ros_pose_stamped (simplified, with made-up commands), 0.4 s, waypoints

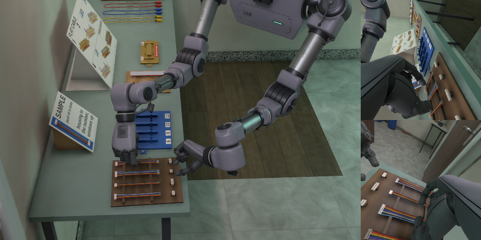R 661 -122 72, -11 9 -99, 86 51 -5, 13, tips 16 27 109, 23 65 110, 5 44 75, -11 40 66, -27 37 60. L 610 13 82, 50 -55 -67, 65 75 -13, 19, tips 15 -23 124, 23 -70 125, 5 -44 74, -11 -40 66, -27 -38 60. Base. Camera 1487 661 1146, -63 -46 -62, -59 81 1
right_pose: {position: {x: 0.6608, y: -0.1216, z: 0.0720}, orientation: {x: -0.497, y: -0.865, z: -0.012, w: 0.069}}
right_gripper: {position: 0.0126}
right_thumb: {thumb_x: 0.0155, thumb_y: 0.0270, thumb_z: 0.1086}
right_index: {index_x: 0.0225, index_y: 0.0652, index_z: 0.1097}
right_middle: {middle_x: 0.0050, middle_y: 0.0439, middle_z: 0.0747}
right_ring: {ring_x: -0.0113, ring_y: 0.0398, ring_z: 0.0665}
right_little: {little_x: -0.0270, little_y: 0.0372, little_z: 0.0597}
left_pose: {position: {x: 0.6100, y: 0.0132, z: 0.0817}, orientation: {x: 0.298, y: 0.864, z: -0.197, w: 0.355}}
left_gripper: {position: 0.0185}
left_thumb: {thumb_x: 0.0148, thumb_y: -0.0233, thumb_z: 0.1244}
left_index: {index_x: 0.0225, index_y: -0.0698, index_z: 0.1253}
left_middle: {middle_x: 0.0050, middle_y: -0.0438, middle_z: 0.0743}
left_ring: {ring_x: -0.0113, ring_y: -0.0400, ring_z: 0.0664}
left_little: {little_x: -0.0270, little_y: -0.0375, little_z: 0.0599}
base: {forward: 0.0000, left: 0.0000, turn_left: 0.000}

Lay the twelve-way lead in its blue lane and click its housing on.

right_pose: {position: {x: 0.6645, y: -0.1197, z: 0.0110}, orientation: {x: -0.497, y: -0.865, z: -0.012, w: 0.069}}
right_gripper: {position: 0.0123}
right_thumb: {thumb_x: 0.0156, thumb_y: 0.0270, thumb_z: 0.1086}
right_index: {index_x: 0.0224, index_y: 0.0653, index_z: 0.1097}
right_middle: {middle_x: 0.0050, middle_y: 0.0439, middle_z: 0.0745}
right_ring: {ring_x: -0.0113, ring_y: 0.0398, ring_z: 0.0666}
right_little: {little_x: -0.0271, little_y: 0.0371, little_z: 0.0597}
left_pose: {position: {x: 0.6188, y: 0.0049, z: 0.0228}, orientation: {x: 0.294, y: 0.865, z: -0.195, w: 0.356}}
left_gripper: {position: 0.0177}
left_thumb: {thumb_x: 0.0152, thumb_y: -0.0235, thumb_z: 0.1240}
left_index: {index_x: 0.0223, index_y: -0.0692, index_z: 0.1253}
left_middle: {middle_x: 0.0050, middle_y: -0.0438, middle_z: 0.0744}
left_ring: {ring_x: -0.0113, ring_y: -0.0400, ring_z: 0.0666}
left_little: {little_x: -0.0271, little_y: -0.0370, little_z: 0.0595}
base: {forward: 0.0001, left: -0.0001, turn_left: 0.000}
